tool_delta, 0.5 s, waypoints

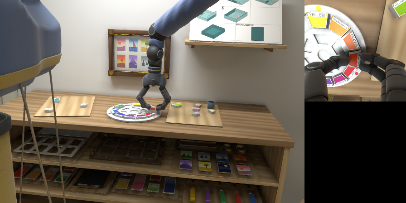R 21 431 1323, 1 100 0, 99 -1 -13, 24, tips 0 -26 159, 15 21 161, -15 21 161. Base. Camera 1263, 1 29 96, 100 -3 0

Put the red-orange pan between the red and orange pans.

R500500510500500500500t500499500i500501500m500501500 B500501500
